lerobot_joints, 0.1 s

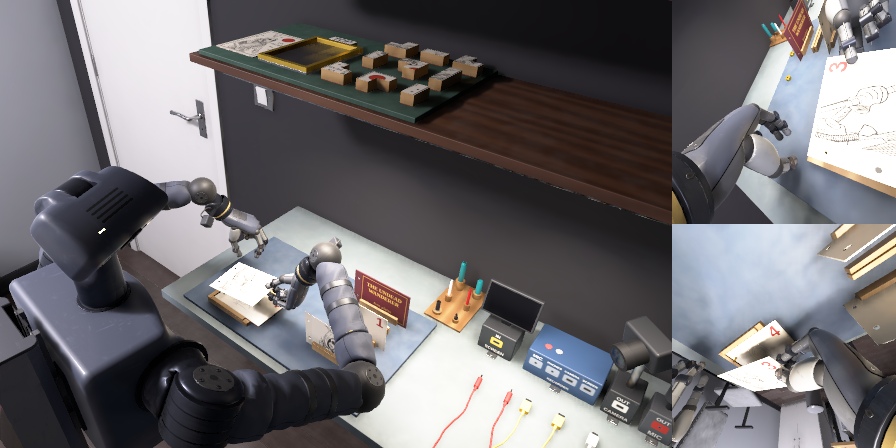R joints 61 15 -62 88 88 -84 137, 469 109 109, -33 90 -30, 2 -30 -95, 0, tips 15 42 123, 25 52 126, 6 55 125, -10 43 56, -22 42 51. L joints 58 67 -58 108 81 -58 -3, 526 273 102, 0 0 -100, -77 64 0, 32, tips 15 -23 125, 24 -70 125, 6 -70 125, -10 -40 67, -21 -39 59. Torso joints 659. Base. Camera -145 -678 1002, 60 56 -57, 69 -72 3
{"right_j1.pos": 60.6, "right_j2.pos": 14.9, "right_j3.pos": -61.5, "right_j4.pos": 87.9, "right_j5.pos": 88.1, "right_j6.pos": -84.2, "right_j7.pos": 136.7, "right_grip.pos": 0, "right_thumb_x.pos": 15.2, "right_thumb_y.pos": 42.0, "right_thumb_z.pos": 123.4, "right_index_x.pos": 24.8, "right_index_y.pos": 51.6, "right_index_z.pos": 125.8, "right_middle_x.pos": 6.3, "right_middle_y.pos": 54.7, "right_middle_z.pos": 124.5, "right_ring_x.pos": -9.9, "right_ring_y.pos": 42.9, "right_ring_z.pos": 56.1, "right_little_x.pos": -22.0, "right_little_y.pos": 42.0, "right_little_z.pos": 50.9, "left_j1.pos": 57.8, "left_j2.pos": 67.4, "left_j3.pos": -58.2, "left_j4.pos": 108.5, "left_j5.pos": 81.1, "left_j6.pos": -58.1, "left_j7.pos": -3.2, "left_grip.pos": 34, "left_thumb_x.pos": 15.0, "left_thumb_y.pos": -22.9, "left_thumb_z.pos": 124.7, "left_index_x.pos": 23.9, "left_index_y.pos": -69.9, "left_index_z.pos": 125.2, "left_middle_x.pos": 6.0, "left_middle_y.pos": -70.4, "left_middle_z.pos": 124.8, "left_ring_x.pos": -9.9, "left_ring_y.pos": -40.3, "left_ring_z.pos": 66.5, "left_little_x.pos": -21.0, "left_little_y.pos": -39.2, "left_little_z.pos": 59.3, "t1.pos": 658.7, "forward.pos": 0.0, "left.pos": 0.0, "turn_left.pos": 0.0}

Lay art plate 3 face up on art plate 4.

{"right_j1.pos": 61.8, "right_j2.pos": 13.6, "right_j3.pos": -62.5, "right_j4.pos": 85.2, "right_j5.pos": 88.5, "right_j6.pos": -86.2, "right_j7.pos": 138.4, "right_grip.pos": 0, "right_thumb_x.pos": 18.2, "right_thumb_y.pos": 60.0, "right_thumb_z.pos": 115.6, "right_index_x.pos": 20.9, "right_index_y.pos": 40.0, "right_index_z.pos": 121.2, "right_middle_x.pos": 5.3, "right_middle_y.pos": 47.4, "right_middle_z.pos": 120.9, "right_ring_x.pos": -10.1, "right_ring_y.pos": 42.7, "right_ring_z.pos": 56.0, "right_little_x.pos": -21.6, "right_little_y.pos": 42.0, "right_little_z.pos": 50.8, "left_j1.pos": 57.7, "left_j2.pos": 67.4, "left_j3.pos": -58.2, "left_j4.pos": 108.4, "left_j5.pos": 81.2, "left_j6.pos": -58.0, "left_j7.pos": -3.4, "left_grip.pos": 34, "left_thumb_x.pos": 15.2, "left_thumb_y.pos": -23.5, "left_thumb_z.pos": 125.0, "left_index_x.pos": 23.9, "left_index_y.pos": -70.0, "left_index_z.pos": 125.2, "left_middle_x.pos": 5.9, "left_middle_y.pos": -70.5, "left_middle_z.pos": 124.9, "left_ring_x.pos": -9.9, "left_ring_y.pos": -40.4, "left_ring_z.pos": 66.7, "left_little_x.pos": -21.5, "left_little_y.pos": -39.1, "left_little_z.pos": 58.9, "t1.pos": 658.7, "forward.pos": -0.2, "left.pos": 0.0, "turn_left.pos": 0.0}
